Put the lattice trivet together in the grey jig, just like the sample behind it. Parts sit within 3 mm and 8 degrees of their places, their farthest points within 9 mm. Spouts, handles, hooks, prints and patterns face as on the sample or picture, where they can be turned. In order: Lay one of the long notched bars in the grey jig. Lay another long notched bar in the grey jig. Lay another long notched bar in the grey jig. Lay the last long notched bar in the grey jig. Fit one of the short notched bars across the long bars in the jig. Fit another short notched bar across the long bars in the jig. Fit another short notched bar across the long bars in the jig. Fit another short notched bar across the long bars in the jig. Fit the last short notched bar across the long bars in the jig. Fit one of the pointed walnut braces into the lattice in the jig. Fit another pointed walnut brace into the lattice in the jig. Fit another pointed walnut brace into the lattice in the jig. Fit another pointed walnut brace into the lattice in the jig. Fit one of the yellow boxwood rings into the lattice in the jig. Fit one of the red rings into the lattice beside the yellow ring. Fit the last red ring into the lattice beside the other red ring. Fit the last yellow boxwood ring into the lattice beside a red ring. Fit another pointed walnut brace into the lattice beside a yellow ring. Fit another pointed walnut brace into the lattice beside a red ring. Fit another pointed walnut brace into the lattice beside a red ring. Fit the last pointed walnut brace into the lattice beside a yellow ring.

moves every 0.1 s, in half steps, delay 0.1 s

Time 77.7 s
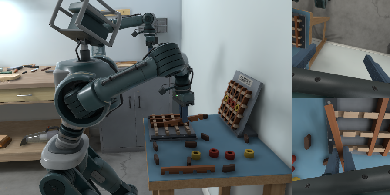C518 R532612506504600501478499597011e513534436 L504563606499600500497500600110e433520623

R446516545500534506500
R461524533502526505500
R479524516501516503500
R492520506
R500512500
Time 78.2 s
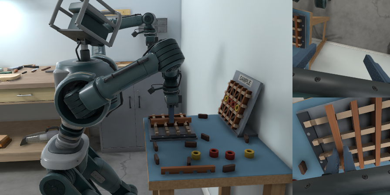C518 R524617513501600501497499600011e514534444 L504563606499600500497500600110e433520623

R502508501
hold
hold
hold
R501502498502498501500
R499506497
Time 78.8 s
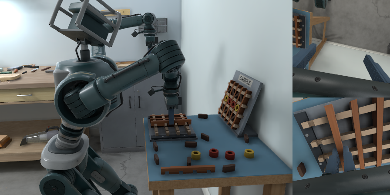C518 R524618513501600501497499600011e515534443 L504563606499600500497500600110e433520623

R498510499
R500512500
R500516500
R501518498
R499520497499500502500
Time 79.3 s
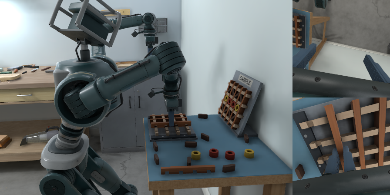C518 R524622513501600502496498600011e515536444 L504562606499600500497500600110e433520623

R499522497
R499522497
R499522497497500503500
R499520497e503506510
R497520497e502502507
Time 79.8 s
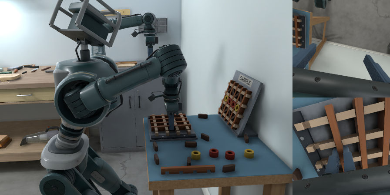C518 R524625513500600501497499600011e516538445 L504563606499600500497500600110e433520623

R498522495499500502500e502506505
R498526495e505512504
hold
hold
hold
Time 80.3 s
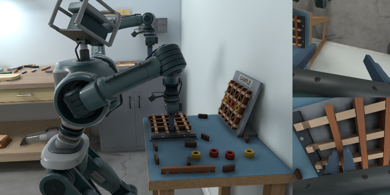C518 R524625513500600501497499600011e516537445 L504563606499600500497500600110e433520623

R496536494
R496542492497500503500
R496544492
R496538492
R497516497499500502500
R500498500500500500510
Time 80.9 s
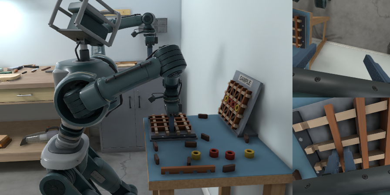C518 R524626513500600501497499600011e516538445 L504563606499600500497500600110e433520623

R500494500
hold
R500496500
hold
hold
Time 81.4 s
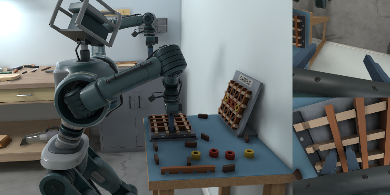C518 R524625513500600501497499600022e516538445 L504562606499600500497500600110e433520623

hold
R500472500
R500444494502500501496
R498428470e477462456
R498434440500500500500e470462434
R497456412e467474414
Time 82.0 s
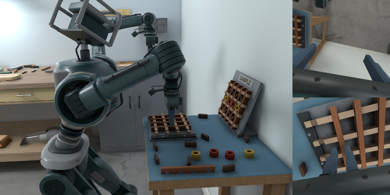C518 R524614509500600502497498600018e512531436 L504563606499600500497500600110e433520623

R498480399e466492403
R498496391e463502400
R496500390498502499500
R496500390
R496500390
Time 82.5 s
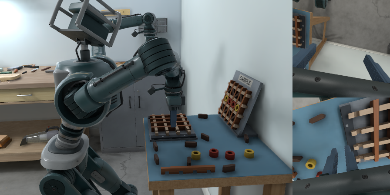C518 R523610482500600501498499600018e501532410 L504562606499600500497500600110e433520623

R498502391e439524408
R496502390e433528415
R496500390497502501500
R496502390e429558420
R498510391
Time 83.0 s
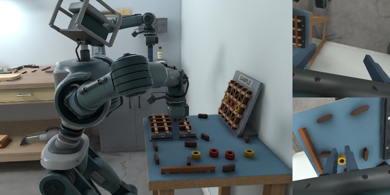C518 R522610454500600501498499600018e484542387 L504563606499600499497500600110e433520623

R498522397
R497534425e451562459
R500544453
R502540477
R501526492
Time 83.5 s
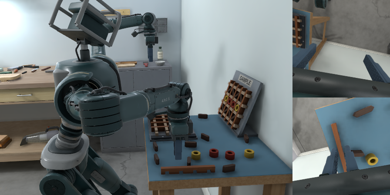C518 R521618434500600501498499600018e472555377 L504562606499600500497500600110e433520623

R500512500500502500500
hold
hold
hold
R515504501
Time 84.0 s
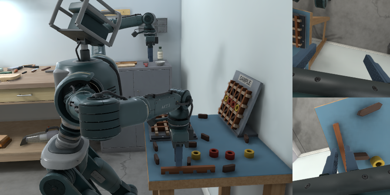C518 R521620434499600501499499600018e472556377 L504563606499600500497500600110e433520623

R532510501
R538518501
R535524502
R523526500
R511524500
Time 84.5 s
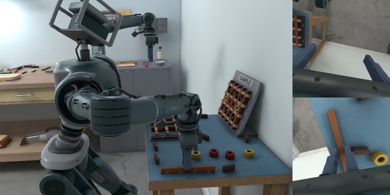C518 R529625434499600501499499600018e479555380 L504563606499600500497500600110e433520623

hold
hold
R499500502
R500500500498500499483
hold
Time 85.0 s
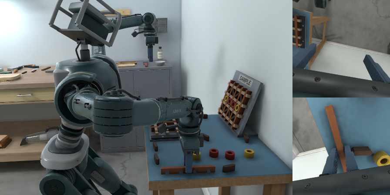C518 R529627434500600500499500600013e479555380 L504563606499600500497500600110e433520623

R500500500500500500500
hold
hold
hold
R500474500
R501448504e495478502
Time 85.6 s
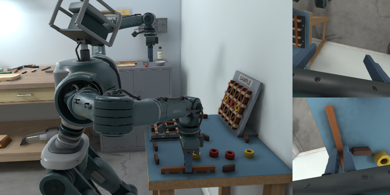C518 R529625434500600500499500600011e479555380 L504563606499600500497500600110e433520623

R496430528
R495434556
R494454583500498500500
R492478599
R490494605e565462561
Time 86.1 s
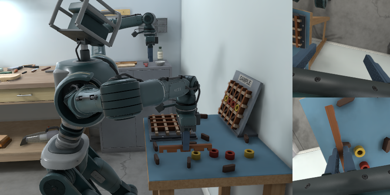C518 R528612452500600500499500600011e487546388 L504563606499600500497500600110e433520623

R492498607e566464570
R492500607500498500500e565470574
R492500607e562476582
R492500605e555478583
R492500607e551482588
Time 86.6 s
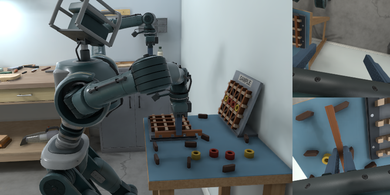C518 R526612477499600499498501600011e504538408 L504563606499600500497500600110e433520623

R492502605e545488588
R491508603502498501500e539494592
R493518585
R496524558
R498524529
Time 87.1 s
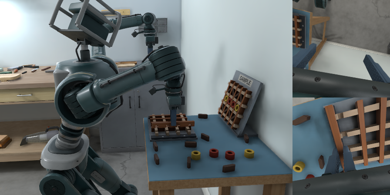C518 R524615500499600500497500600011e513537430 L504563606499600500497500600110e433520623

R500518511
R500512500
R501508498
hold
hold
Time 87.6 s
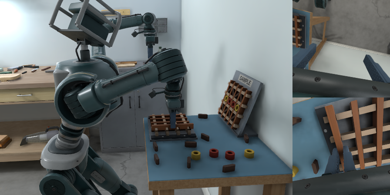C518 R524618502499600500497500600011e515539431 L504563606499600500497500600110e433520623

hold
R500502500
R500506500501500498500
R498510499
R498512499500500500500
R501516498
R501518498
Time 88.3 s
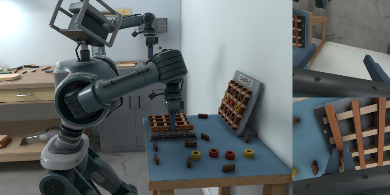C518 R524620501500600500497500600011e515540431 L504563606499600500497500600110e433520623

R499520497
R499522497499500502500
R499522497
R499522497497500503500
R499520497
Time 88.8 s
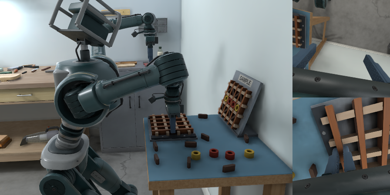C518 R524624501500600501497499600011e516542432 L504563606499600500497500600110e433520623

R497520497
R498524495499500504500
R498528495
hold
hold
R496536494e506510508
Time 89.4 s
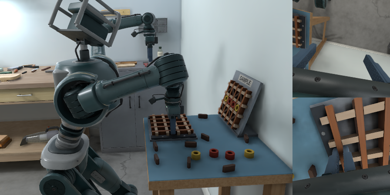C518 R524625501500600500497500600011e516543432 L504563606499600500497500600110e433520623

R496542494496500505500
R496544492
R496538494
R497516497499500502500
R500500500502500501510
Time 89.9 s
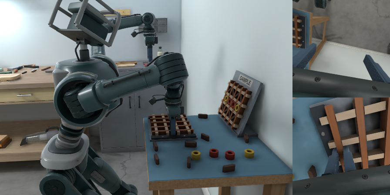C518 R524625501499600499497501600011e516542433 L504563606499600500497500600110e433520623

R500496500
hold
hold
hold
hold
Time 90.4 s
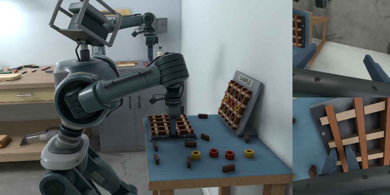C518 R524625501499600500497500600022e516542432 L504562606499600500497500600110e433520623

R500474500
R503448497
R513432481501506498500
R525436460500512500500e475472457
R539456438500516500500e473484444
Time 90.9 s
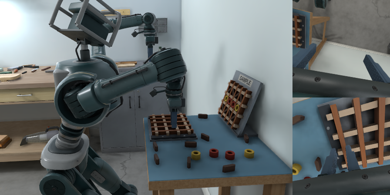C518 R526613497499600500501500600022e512537427 L504563606499600500497500600110e433520623

R548482424500516500500e475500438
R552506419500516500500e479514439
R550522424500514500500e485520448
R534536446500512500500
R519544471500508500500
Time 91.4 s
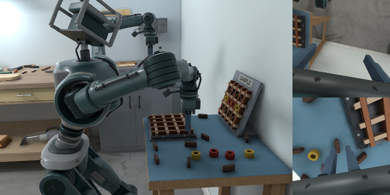C518 R538614479499600501514500599022e508540413 L504562606499600500497500600110e433520623

R508538490
R503526497
R500510500499502497500
hold
R499500502500500500500
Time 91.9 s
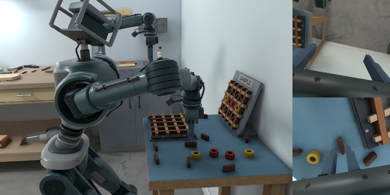C518 R539620478500600500517500599022e509543413 L504562606499600500497500600110e433520623

hold
hold
R500512500
R500524500
R500530500
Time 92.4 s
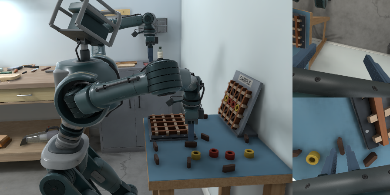C518 R539622478499600500516500599022e509544413 L504563606499600500497500600110e433520623

R500524500
R500514500
hold
hold
R500500500500500500479
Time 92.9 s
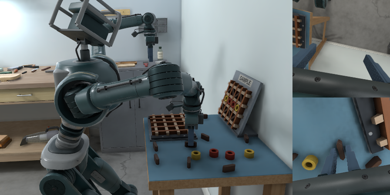C518 R539626478499600500516500599022e510546413 L504563606499600500497500600110e433520623

hold
hold
hold
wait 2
R500474500
R499446504500502500500e487470500
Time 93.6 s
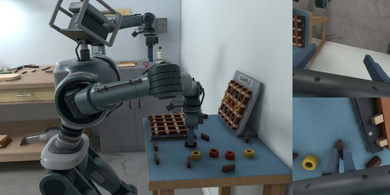C518 R539626478499600500516500599011e510545413 L504563606499600500497500600110e433520623

R498432525501510498500
R495436551499520497500
R493454578498524499500
R492476595498524499500
R492494601499524497500e524482593
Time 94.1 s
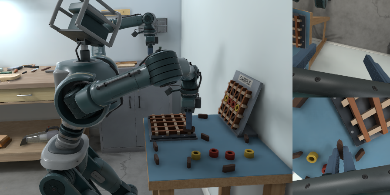C518 R538611490501600499530500595011e512537425 L504562606499600500497500600110e433520623

R491500603499524497500e520486598
R492500601499524497500e514490598
R491500603499524497500
R494500602499524496500
R492502601499526496500
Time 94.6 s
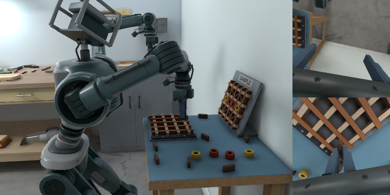C518 R536610516502600497550502587011e515535451 L504563606499600500497500600110e433520623

R492504601501526496500
R491508597501524496500e487512595
R493518578501518496500
R496524554499514497500
R499524527501508498500
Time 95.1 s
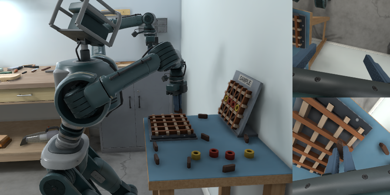C518 R534613540505600496567500575011e513540473 L504563606499600500497500600110e433520623

R501518509
R503512499
R501508498
hold
hold
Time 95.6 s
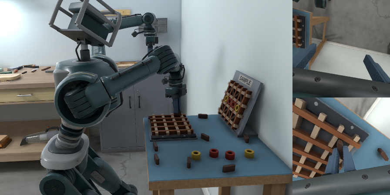C518 R534617542505600496568499573011e513541474 L504563606499600500497500600110e433520623

hold
R501504498
R501506498499502502500
R500506500
R497504501501500503500
R497502501506500506500
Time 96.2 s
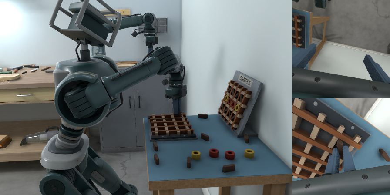C518 R534618542504600496569500573011e514542474 L504563606499600500497500600110e433520623

R500504500509500510500
R503510499
R501518498
R498526499
R498524499
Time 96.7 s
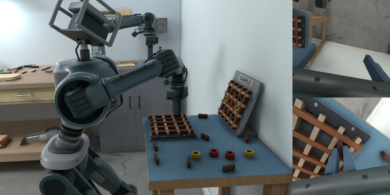C518 R534620542500600500569500573011e515545472 L504562606499600500497500600110e433520623

R498522499499500502500
hold
hold
hold
R498504499500498500510
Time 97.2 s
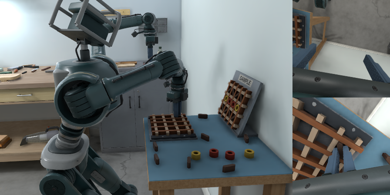C518 R534622542500600500569500572011e516546472 L504563606499600500497500600110e433520623

R498502499
R499500497
R499496497
R500488500
R500480500498502499495
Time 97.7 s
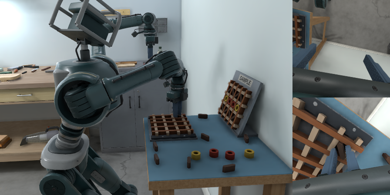C518 R534621542500600500568500573021e516545472 L504563606499600500497500600110e433520623

R500484500
R500492500500500500491e495488502
Re497494501
R500502500
R500504500
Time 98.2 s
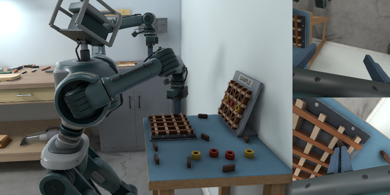C518 R534619542500600500569500573004e515544472 L504563606499600500497500600110e433520623

R500506500
R500512500
R500518500
R500518500
R499522497
